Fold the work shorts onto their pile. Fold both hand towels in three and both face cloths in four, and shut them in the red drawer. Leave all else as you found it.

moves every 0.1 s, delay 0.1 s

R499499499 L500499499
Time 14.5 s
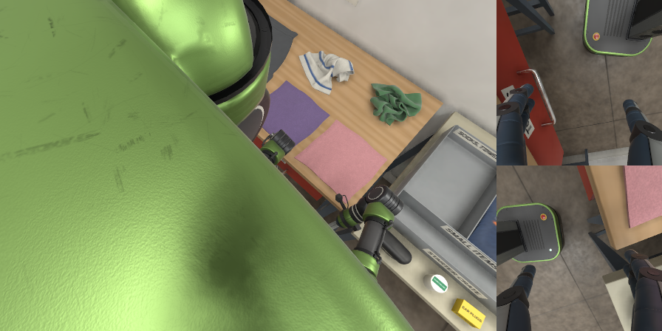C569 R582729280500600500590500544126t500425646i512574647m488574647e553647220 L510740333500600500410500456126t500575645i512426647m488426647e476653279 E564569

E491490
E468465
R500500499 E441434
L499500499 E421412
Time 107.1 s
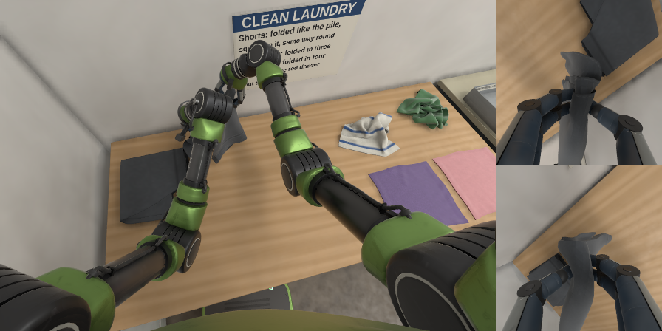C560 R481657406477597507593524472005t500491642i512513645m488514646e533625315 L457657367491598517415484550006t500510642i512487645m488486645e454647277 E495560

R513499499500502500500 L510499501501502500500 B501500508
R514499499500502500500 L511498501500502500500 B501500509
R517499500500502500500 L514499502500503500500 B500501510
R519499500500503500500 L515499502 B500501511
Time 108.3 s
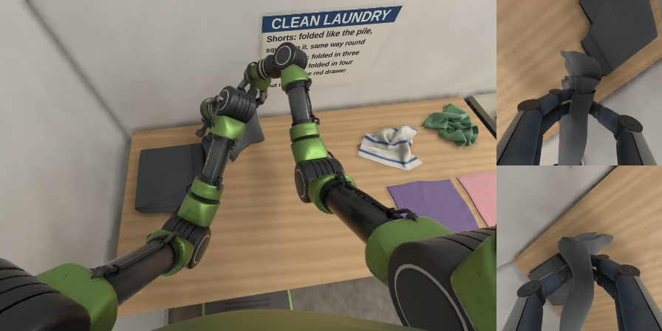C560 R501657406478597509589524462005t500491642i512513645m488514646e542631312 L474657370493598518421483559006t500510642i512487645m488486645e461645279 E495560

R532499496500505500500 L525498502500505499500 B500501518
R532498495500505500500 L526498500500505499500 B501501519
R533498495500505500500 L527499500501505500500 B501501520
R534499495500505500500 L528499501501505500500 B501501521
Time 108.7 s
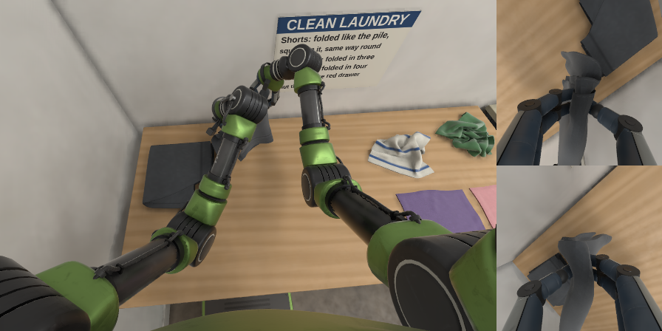C560 R512657405479597511587523457005t500491642i512513645m488514646e546633310 L483657371494598518424484563006t500510642i512487645m488486645e464643281 E495560

R535499495500505500500 L528499501500505500500 B501501522
R536499493500506500500 L529499499500506499500 B501501522
R537499493500506500500 L530499498500506499500 B500501522
R538498492500506499500 L531499498500506500500 B501501523
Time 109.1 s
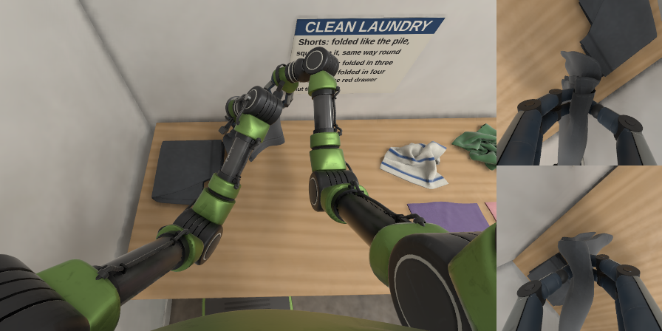C560 R524657404480597512584524451005t500491642i512513645m488514646e551636306 L493657371495598518428484568006t500510642i512487645m488486645e468642281 E495560

R538498491500506499500 L532498497500506500500 B501501523
R539499490500506499500 L532499498500506500500 B501502523
R539499490500506500500 L532499497501506499500 B501502524
R539498488500506500500 L532498496501506499500 B501501525
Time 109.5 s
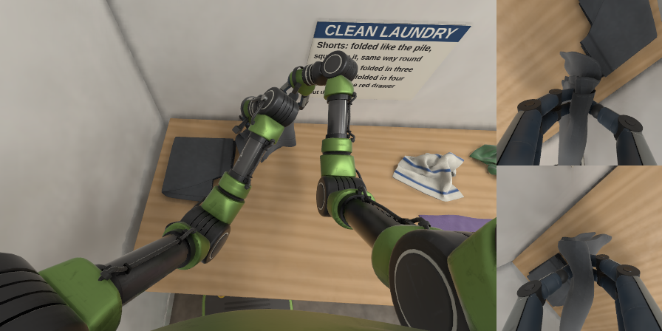C560 R538657401481597514580523445005t500491642i512513645m488514646e556638303 L504657371496598519433484573006t500510642i512487645m488486645e472639282 E495560

R539499487500506500500 L532499495500506499500 B501501525
R540498487500506500500 L534499494500506500500 B501501524
R540499486500506500500 L534499494500506500500 B501501525
R540499486500506500500 L534499494500507500500 B501501525
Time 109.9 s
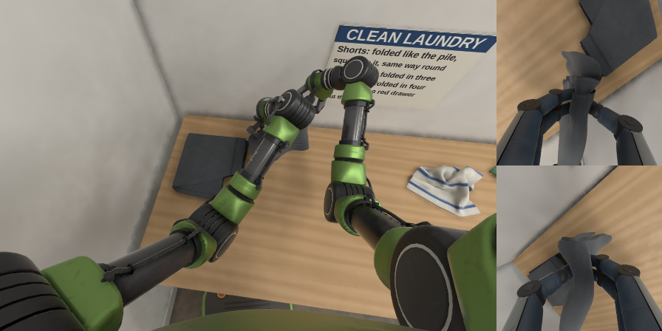C560 R551657398482597515576524439005t500491642i512513645m488514646e561640300 L515657370498598519439484577006t500510642i512487645m488486645e477637283 E495560

R540498484500506500500 L533499493500507499500 B501502525
R539498483500506499500 L533498492501507499500 B501502525
R539498482500507499500 L533498491501506499500 B500501526
R539498482500507499500 L533498490500506500500 B500501525
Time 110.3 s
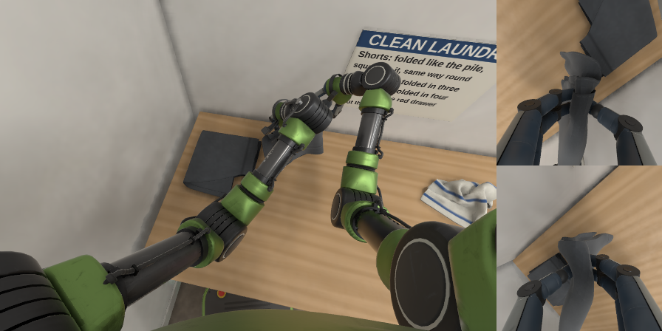C560 R565657393483597516571523434005t500491642i512513645m488514646e565642295 L527657368499598519445484582006t500510642i512487645m488486645e482635282 E495560

R539498481500507500500 L534498490500506500500 B501501525
R538499480500506500500 L533499489500507500500 B501502525
R537499481499506500500 L532499489500507499500 B501501525
R536499480500506500500 L531499489500506499500 B501501525
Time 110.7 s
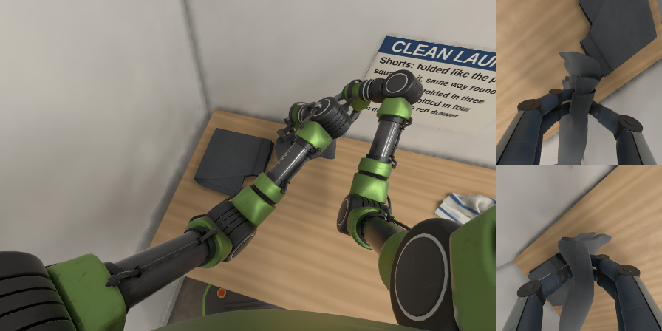C560 R578657387484597518566524428005t500491642i512513645m488514646e569644292 L538657365500598519452484586006t500510642i512487645m488486645e487632282 E495560

R536498479500506500500 L531498488500506499500 B501501525
R536499478500506500500 L531499487500506500500 B501502524
R534498478500506500500 L530498486501506500500 B501501523
R533498478500506500500 L529499486501506499500 B501501523
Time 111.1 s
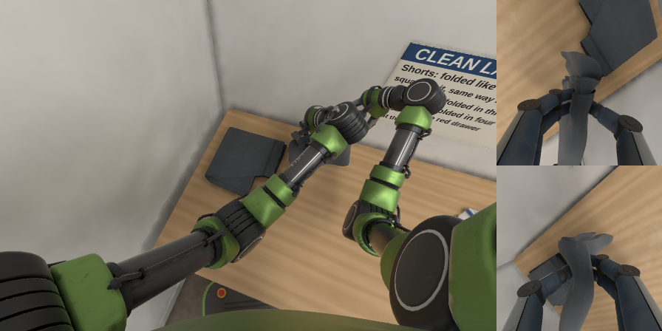C560 R590657380485597519560524424005t500491642i512513645m488514646e572645288 L549657361502598519458484589006t500510642i512487645m488486645e492629281 E495560

R532498477500506499500 L529499486500506499500 B501501523
R532498477500506499500 L528498486500506499500 B501502523
R530499477499506500500 L526498486500506500500 B501501522
R529499477499505500500 L525498486500506500500 B501501521
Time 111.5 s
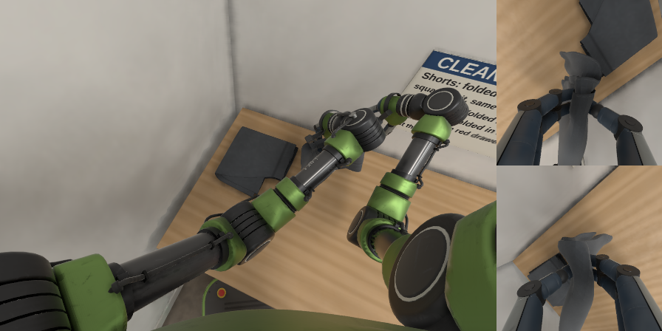C560 R601657373487597520555523420005t500491642i512513645m488514646e575646284 L559657357504598519464484592006t500510642i512487645m488486645e496627280 E495560

R528498477500505500500 L525498486500505500500 B501501521
R527498478500505500500 L525499485500505499500 B500501520
R526498478500505500500 L523499485500505499500 B500501520
R525498478500505500500 L522498485500505499500 B501501519
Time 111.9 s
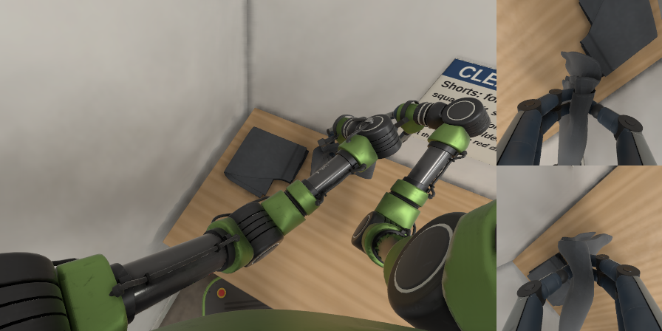C560 R611657366488597520550524417005t500491642i512513645m488514646e577647281 L567657353505598518470484594006t500510642i512487645m488486645e500624278 E495560

R523499478500505499500 L521498486500505500500 B501501518
R521499480500504499500 L520499487500504500500 B501501517
R520499480500504500500 L519499487500504500500 B500501517
R520498480500504500500 L518498486501504499500 B500501516
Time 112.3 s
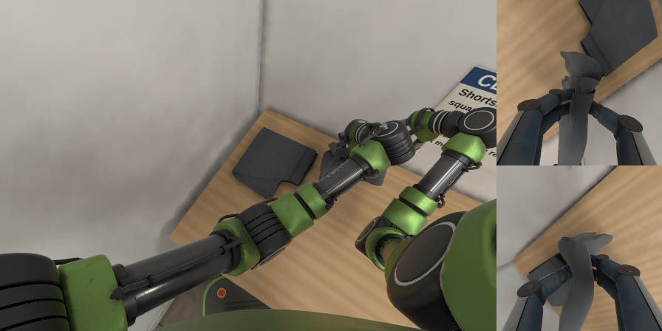C560 R619657359489597521545523414005t500491642i512513645m488514646e579647277 L575657349505598518475484596006t500510642i512487645m488486645e503621277 E495560

R518498481500504500500 L516499486501504499500 B501501515
R517498481500504500500 L516498487500504499500 B501501514
R515499483500503500500 L514499489500503500500 B500501513
R514499484500503500500 L513499490500503500500 B500500512
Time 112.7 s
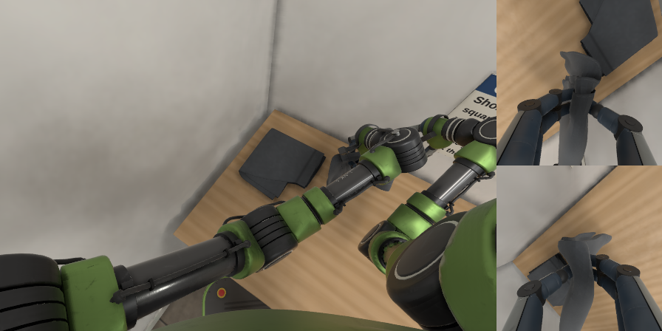C560 R625657354490597521541524412005t500491642i512513645m488514646e581647275 L581657345507598518480484597006t500510642i512487645m488486645e506620276 E495560

R513498485500503500500 L512498489500503500500 B501500511
R513498486500503500500 L511498489500503500500 B501500510
R511498487 L510499490 B500501510
R509498488500502499500 L508498492500502499500 B500501509
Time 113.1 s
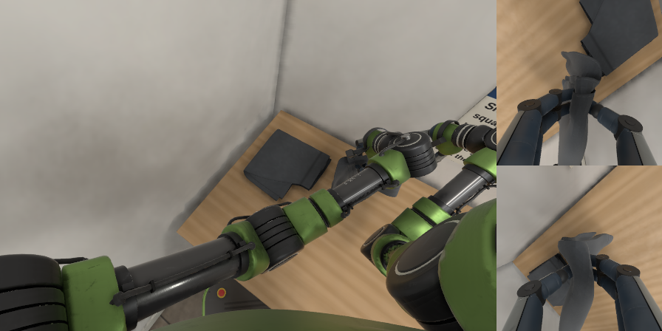C560 R629657349491597522538524411005t500491642i512513645m488514646e582647273 L585657342507598518483484597006t500510642i512487645m488486645e508618274 E495560

R507498489500502499500 L507498492500502499500 B500501507
R507498490 L505498493 B500500506
R506499492500501500500 L505499494 B500500505
R505499493500501500500 L504499495501501500500 B500500504
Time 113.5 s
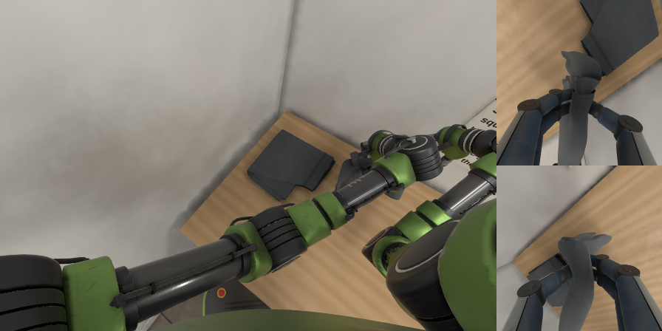C560 R632657347492597522537523410005t500491642i512513645m488514646e583648272 L587657340508598517484484597006t500510642i512487645m488486645e509617274 E495560

R503499495 L503499496 B500500503
R502498495 L501499496500501500500 B500500503
hold
hold
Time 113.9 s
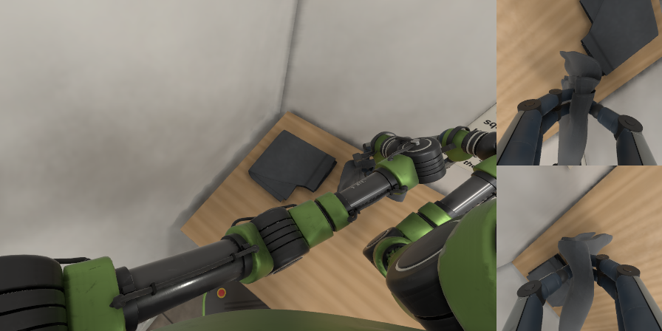C560 R633657345492597522536523410005t500491642i512513645m488514646e582648272 L588657339508598517486484598006t500510642i512487645m488486645e510616273 E495560

hold
hold
hold
hold
hold
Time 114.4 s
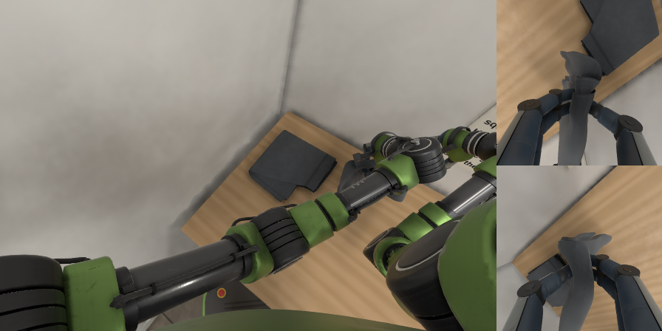C560 R633657345492597522536523410005t500491642i512513645m488514646e583648272 L588657339508598517486484598006t500510642i512487645m488486645e510616273 E495560

hold
hold
hold
hold
hold
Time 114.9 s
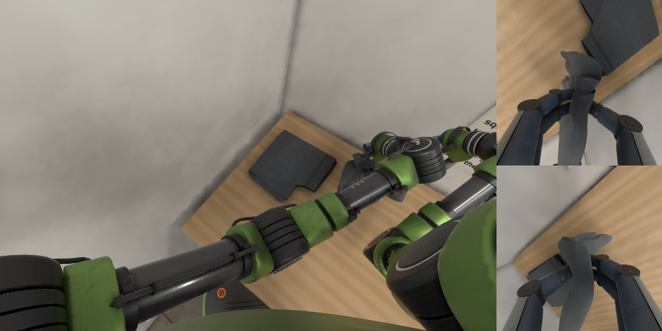C560 R633657345492597522536523410005t500491642i512513645m488514646e583648272 L588657339508598517486484598006t500510642i512487645m488486645e510616274 E495560

hold
R490498504501495499500 L492498494498496496500
R481498510503490498500 L486498489496491493500
R474498514504487497500 L480499487494488490500
R472498516504486496500 L479498487493487489500
R471499515504486496500 L479499488493487489500i500515494
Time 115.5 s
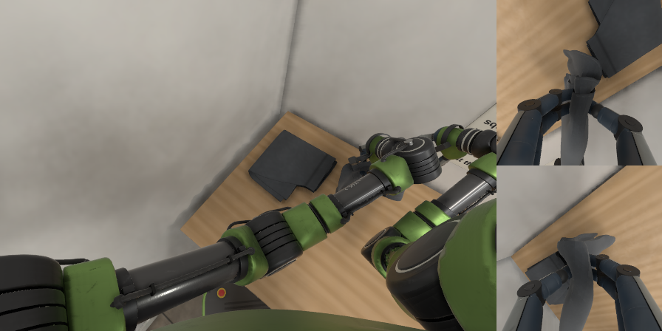C560 R628657349492597524546525415005t500491642i512513645m488514646e580648273 L584657336514598514476490596006t500510642i512487645m488487645e504623272 E495560

R471499515504485496500 L480499488493487489500
R472499515504485496500 L481499490493487489500t500483492m500515493
R472499515504485497500 L482499491493487489500
R471499514504487497500 L483499492494488490500
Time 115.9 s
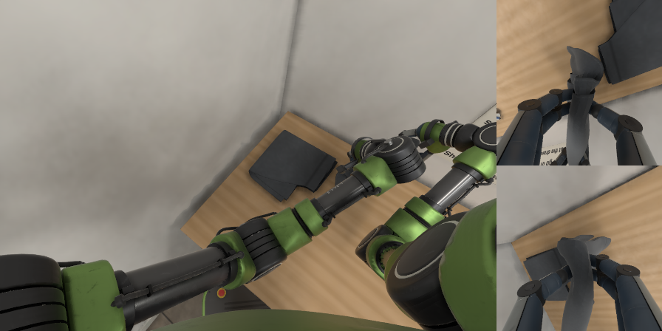C560 R619657354492596526561525425005t500491642i512513645m488514646e578649274 L579657333525596509461502592006t500510642i512487645m488487645e498629271 E495560

R471499514504488497500 L483500493494489491500m500516493
R470499513504489497500 L483500494494490492500i500516494
R469499513504489497500 L483500495494490492500
R469500513503489498500 L484500495495490492500
